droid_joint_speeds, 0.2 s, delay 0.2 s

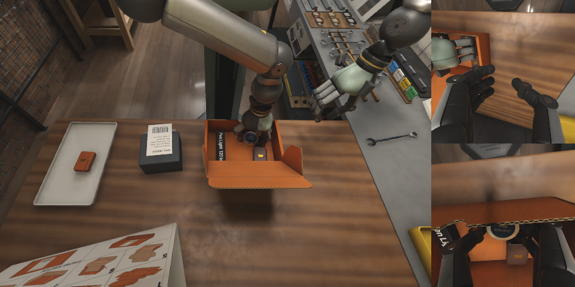R joints 93 2 -116 94 -64 1 95, 453 36 21, 1 0 -100, 6 100 0, 50, tips 0 -35 145, 23 26 146, 0 33 146, -23 23 147. L joints 112 59 -113 123 -64 7 61, 474 217 175, 13 -25 -96, 9 97 -25, 29, tips 0 24 145, 23 -23 146, 0 -23 146, -23 -23 147. Torso joints 786. Base. Camera 823 -118 612, -52 4 -86, 6 100 2

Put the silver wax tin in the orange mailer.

[0.00, 0.00, 0.00, 0.00, 0.00, 0.00, 0.00, 0.51, 0.000, -0.030, 0.001, 0.000, 0.034, 0.000, 0.000, 0.026, 0.000, 0.000, 0.034, 0.001, 0.00, 0.00, 0.00, 0.00, 0.00, 0.00, 0.00, 0.77, 0.000, 0.000, 0.000, 0.000, 0.000, 0.000, 0.000, 0.000, 0.000, 0.000, 0.000, 0.000, 0.000, 0.000, 0.000, 0.00]
